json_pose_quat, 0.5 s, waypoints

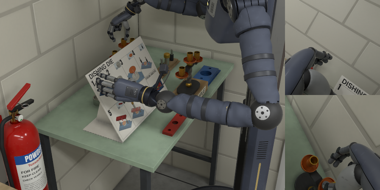R 455 -466 199, 0 -1 -100, 100 2 0, 40, tips 15 19 124, 24 74 126, 7 74 126, -10 40 66, -21 39 60. L 476 132 303, 36 -91 -18, -90 -29 -32, 96, tips 15 12 123, 21 -106 124, 4 -106 125, -13 -107 122, -28 -104 102. Base. Camera 451 1397 989, -5 -86 -51, -100 6 -2
{"right": {"position": [0.455, -0.466, 0.199], "rotation": [0.001, 0.700, 0.714, -0.003], "gripper": 0.040, "thumb": [0.015, 0.019, 0.124], "index": [0.024, 0.074, 0.126], "middle": [0.007, 0.074, 0.126], "ring": [-0.010, 0.040, 0.066], "little": [-0.021, 0.039, 0.060]}, "left": {"position": [0.476, 0.132, 0.303], "rotation": [0.268, 0.557, -0.530, 0.580], "gripper": 0.096, "thumb": [0.015, 0.012, 0.123], "index": [0.021, -0.106, 0.124], "middle": [0.004, -0.106, 0.125], "ring": [-0.013, -0.107, 0.122], "little": [-0.028, -0.104, 0.102]}, "base": [0.000, 0.000, 0.000]}

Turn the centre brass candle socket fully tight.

{"right": {"position": [0.437, -0.498, 0.214], "rotation": [-0.001, 0.624, 0.781, 0.001], "gripper": 0.042, "index": [0.024, 0.075, 0.126], "middle": [0.007, 0.075, 0.126], "ring": [-0.010, 0.041, 0.066], "little": [-0.021, 0.039, 0.059]}, "left": {"position": [0.476, 0.133, 0.303]}}
